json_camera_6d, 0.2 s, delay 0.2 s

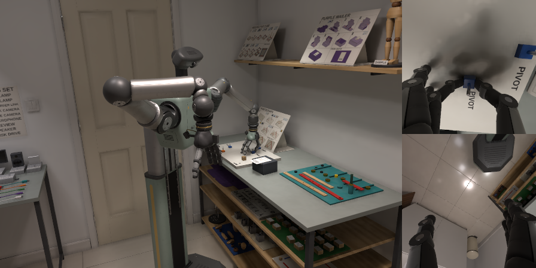R 19 125 1220, 5 96 26, 52 -25 82, 126, tips 0 -75 145, 23 74 147, 0 74 147, -23 74 147. L 373 121 2319, 3 96 27, 93 -13 34, 17, tips 0 18 144, 23 -78 145, 0 -16 146, -23 -77 146. Base. Camera 800, -5 -96 -27
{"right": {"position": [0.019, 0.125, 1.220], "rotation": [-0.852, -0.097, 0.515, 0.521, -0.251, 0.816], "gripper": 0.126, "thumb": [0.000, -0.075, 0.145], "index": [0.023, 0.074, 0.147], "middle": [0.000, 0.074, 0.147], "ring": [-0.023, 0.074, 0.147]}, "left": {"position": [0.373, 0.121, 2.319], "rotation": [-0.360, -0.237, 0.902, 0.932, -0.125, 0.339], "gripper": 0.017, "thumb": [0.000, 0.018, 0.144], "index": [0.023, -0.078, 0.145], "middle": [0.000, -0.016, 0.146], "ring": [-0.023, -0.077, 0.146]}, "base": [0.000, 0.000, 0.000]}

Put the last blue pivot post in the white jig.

{"right": {"position": [0.019, 0.125, 1.220], "rotation": [-0.852, -0.097, 0.515, 0.521, -0.252, 0.815], "gripper": 0.126, "thumb": [0.000, -0.075, 0.145], "index": [0.023, 0.074, 0.147], "middle": [0.000, 0.074, 0.147], "ring": [-0.023, 0.074, 0.147]}, "left": {"position": [0.373, 0.121, 2.319], "rotation": [-0.360, -0.237, 0.902, 0.932, -0.126, 0.339], "gripper": 0.018, "thumb": [0.000, 0.019, 0.144], "index": [0.023, -0.078, 0.145], "middle": [0.000, -0.017, 0.146], "ring": [-0.023, -0.077, 0.146]}, "base": [0.000, 0.000, 0.000]}
